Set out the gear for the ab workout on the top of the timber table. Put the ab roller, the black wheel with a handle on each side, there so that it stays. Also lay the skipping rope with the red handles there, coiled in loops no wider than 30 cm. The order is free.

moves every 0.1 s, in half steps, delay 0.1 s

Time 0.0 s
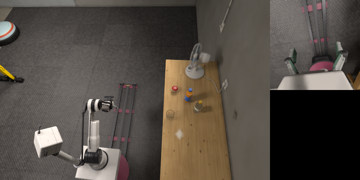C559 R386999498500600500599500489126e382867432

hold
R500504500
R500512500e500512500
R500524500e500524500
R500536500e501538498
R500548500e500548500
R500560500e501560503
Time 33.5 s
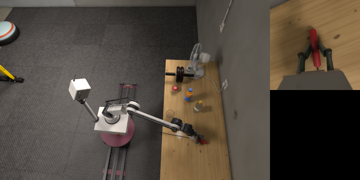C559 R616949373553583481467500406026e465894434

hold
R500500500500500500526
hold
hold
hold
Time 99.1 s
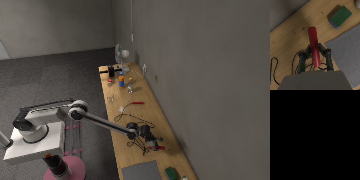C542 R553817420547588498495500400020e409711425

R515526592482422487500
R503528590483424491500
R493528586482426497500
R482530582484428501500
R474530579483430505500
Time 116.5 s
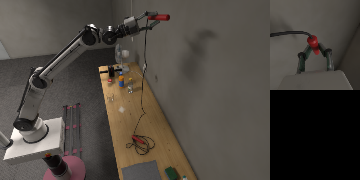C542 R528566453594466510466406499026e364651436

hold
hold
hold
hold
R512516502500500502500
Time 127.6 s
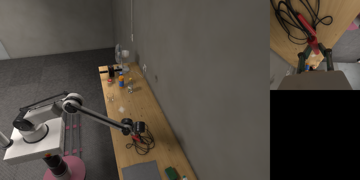C542 R505802446486593533419508442026e400689428

R554372493462466459500
R555372487465466457500
R553372485467466458500
R552372481472466461500
R551372476478468464500
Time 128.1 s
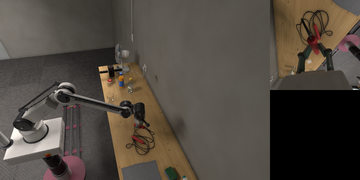C542 R516775444508599508439511421026e389674434

R545370473483468469500
R542370471488468474500
R536370466490468478500
R533372461489468480500
R530372454489470480500
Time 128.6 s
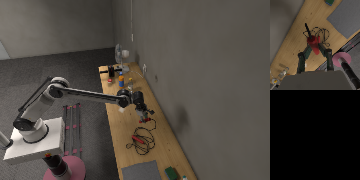C542 R525747438527596501462512408026e382666432

R529372452489472480500
R529372450488472478500
R527374450486472475500
R527374448484472475500
R526374446482474473500
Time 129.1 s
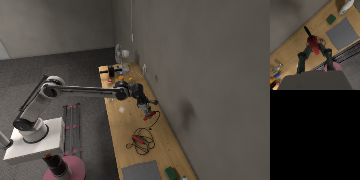C542 R531720428541591500484507402026e377661428

R527374448482474473500
R527374448481476470500
R525372449479476470500
R526370454477476470500
R530370456475476469500
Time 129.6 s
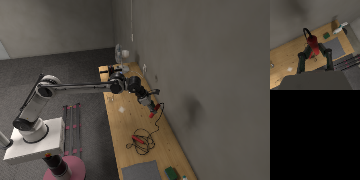C542 R537693417558582497503494400026e374659425

R531368459473476467500
R531368461472478465500
R530368465470478464500
R530366467468478464500
R532366467464480461500
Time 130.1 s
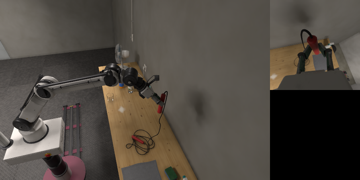C542 R543665409575566494516472405026e375659423

R532366465462482459500
R530364467459482456500
R528364466453484453500
R526366464449486453500
R517380460445488454500
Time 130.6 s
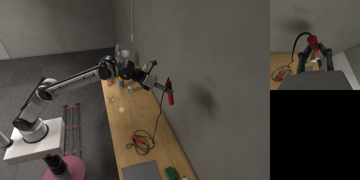C542 R549636402592539490516441421026e377662421

R507396459444490462500
R497426461449494475500
R492454466461496489500
R493478481476498496500
hold
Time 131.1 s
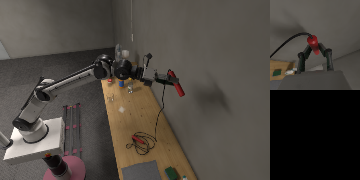C542 R550619394598516486506415448026e375660419

R499498496
hold
hold
hold
hold
